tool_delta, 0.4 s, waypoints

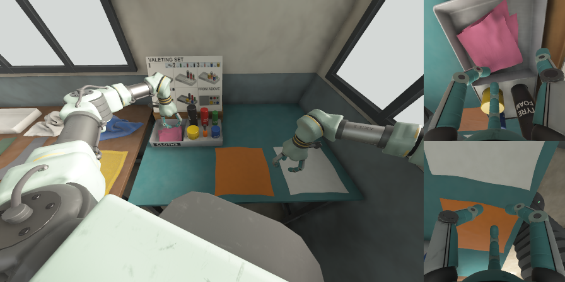R 317 542 320, 0 100 0, -35 0 -94, 46, tips 0 -31 147, 27 15 147, -27 15 146. L -222 548 578, 0 100 0, -33 0 94, 68, tips 0 85 146, 15 -8 147, -21 -12 146. Base. Head 22 50. Camera 652, 0 77 64, 100 0 0

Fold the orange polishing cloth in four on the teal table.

R497498501500500503479t500513500i490494500m510495500 L502484497499500506483t500485500i498501499m508505500
